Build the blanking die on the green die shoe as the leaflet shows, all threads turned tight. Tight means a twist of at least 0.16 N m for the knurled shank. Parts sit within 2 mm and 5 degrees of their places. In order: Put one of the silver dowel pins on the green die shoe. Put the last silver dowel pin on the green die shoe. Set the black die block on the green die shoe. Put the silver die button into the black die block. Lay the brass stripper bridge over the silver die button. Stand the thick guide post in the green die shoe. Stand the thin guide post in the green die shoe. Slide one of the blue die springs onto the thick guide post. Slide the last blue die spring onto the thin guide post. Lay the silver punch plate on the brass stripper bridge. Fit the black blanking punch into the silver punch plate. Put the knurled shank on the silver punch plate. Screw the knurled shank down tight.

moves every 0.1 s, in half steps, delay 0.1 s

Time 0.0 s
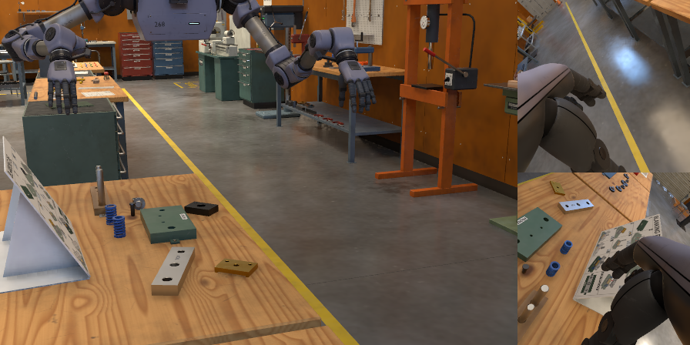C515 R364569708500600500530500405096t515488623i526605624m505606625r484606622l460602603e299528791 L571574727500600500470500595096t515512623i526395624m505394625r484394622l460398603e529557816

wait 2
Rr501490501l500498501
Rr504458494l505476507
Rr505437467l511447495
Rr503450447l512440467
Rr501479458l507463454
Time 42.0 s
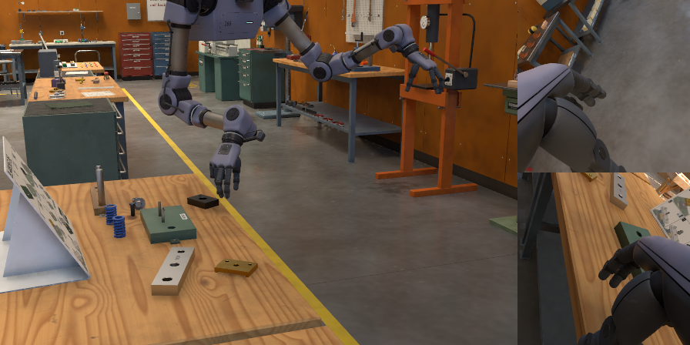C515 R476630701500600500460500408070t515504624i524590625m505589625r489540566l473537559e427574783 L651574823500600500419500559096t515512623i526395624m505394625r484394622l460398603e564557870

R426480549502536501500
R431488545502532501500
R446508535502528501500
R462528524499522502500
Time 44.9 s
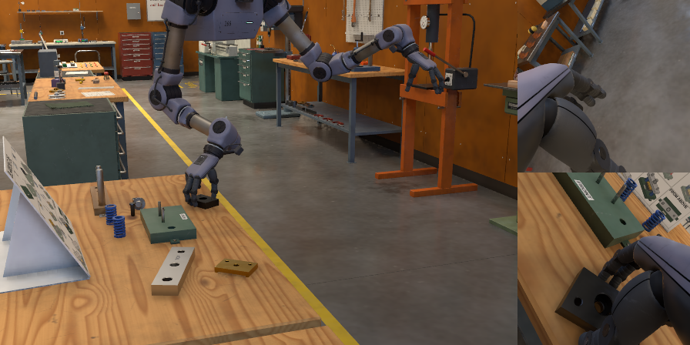C515 R458643713500600500431500428061t515508624i524585625m505585625r489540566l473538560e421572788 L651574824500600500419500559096t515512623i526395624m505394625r484394622l460398603e564557870

Rt500505500i499495500m500495500
Rt500504500i500495500m500495500
Rt500499500i500499500m500500501
Rt500512499i500495500m500495499r500500498l500500499
Rt501525496i499489499m500489497r500500497l500500497
Rt502534492i499484497m500484495r500500497
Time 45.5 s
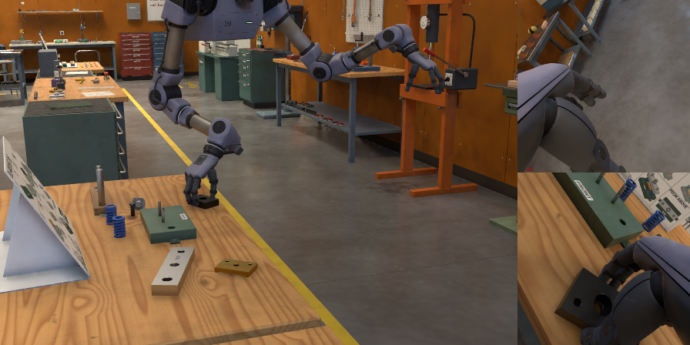C515 R458643713500600500431500428051t515514624i523580625m505580625r489540565l473538559e421572788 L651574824500600500419500559096t515512623i526395624m505394625r484394622l460398603e564557870

Ri499484497m500485496r500500497l500500497
R500494500t503533492i499481497m500483496r500500497l500500498
R500482500r500500497l500500498
R500470500500498500500r500500497l500500498
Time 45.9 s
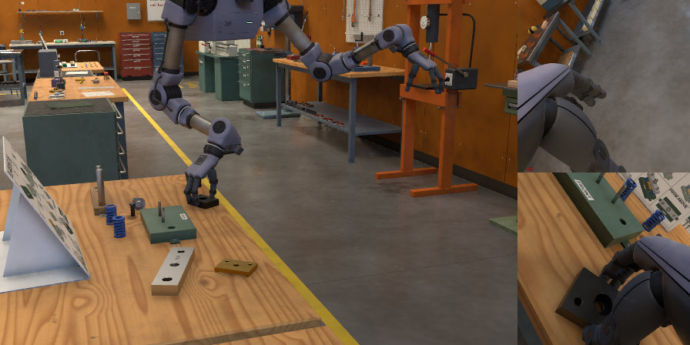C515 R458642713500600500431500428050t514514624i523579625m505580625r489540561l473538556e421572789 L651574824500600500419500559096t515512623i526395624m505394625r484394622l460398603e564557870

R501462498
R501464498t504534491i499483497r500501497l500501498
hold
hold
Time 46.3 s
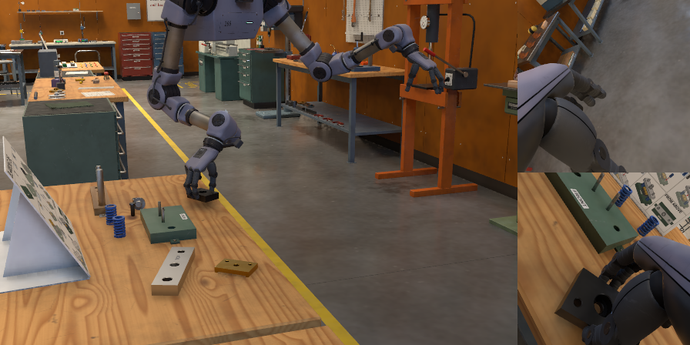C515 R458636713500600500431500427050t514514624i523579625m505579625r488541558l473538553e419572789 L651574824500600500419500559096t515512623i526395624m505394625r484394622l460398603e564557870

Rr500501499l500501498
hold
R499494495503496502500
R497492489510490503500r500501499l500501499
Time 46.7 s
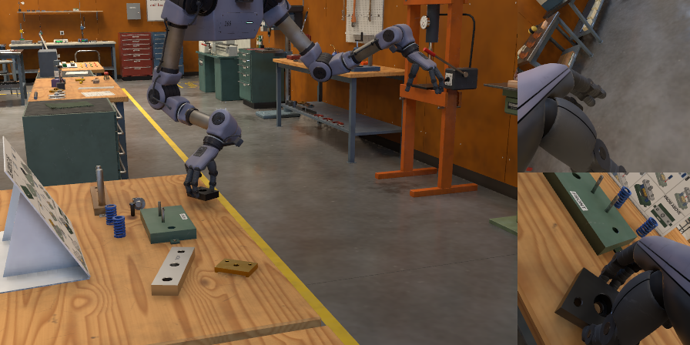C515 R458636713500600501432500427050t515514624i523579625m505579625r488542557l472539551e419572789 L651574824500600500419500559096t515512623i526395624m505394625r484394622l460398603e564557870

R497490482517482503500
R496488476523474504500
R493486473529468506500
R492484467534462506500
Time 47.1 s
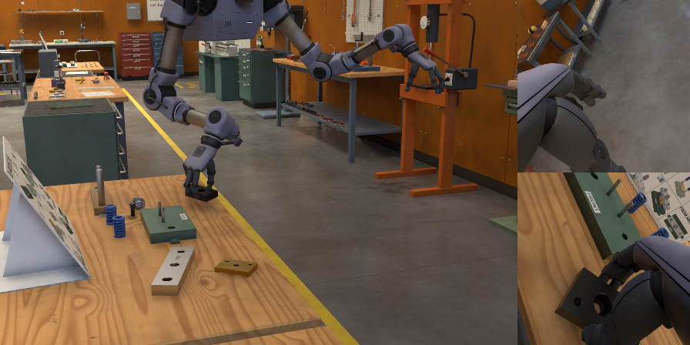C515 R457635710495599516445510417050t515514624i523579625m505579625r488543556l472540551e416572780 L651574824500600500419500559096t515512623i526395624m505394625r484394622l460398603e564557870

R491484464536460505500
R493484465536458503500
R493486465536456503500
R490486466535456500500
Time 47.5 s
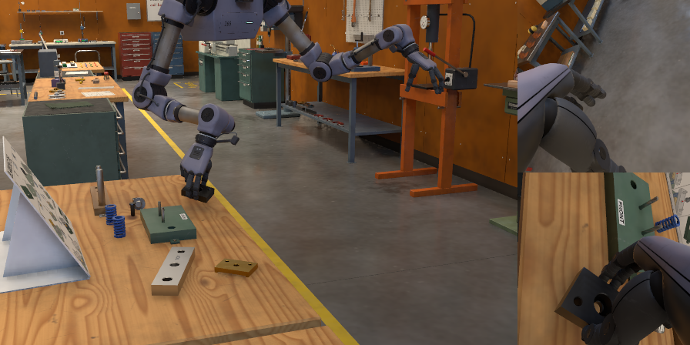C515 R455632704484591537471532410050t515515624i523580625m505580625r488543556l472540551e410569764 L651574824500600500419500559096t515512623i526395624m505394625r484394622l460398603e564557870

R491486464533456499500
R491484464533458496500
R493484465533456496500
R491484464530456492500
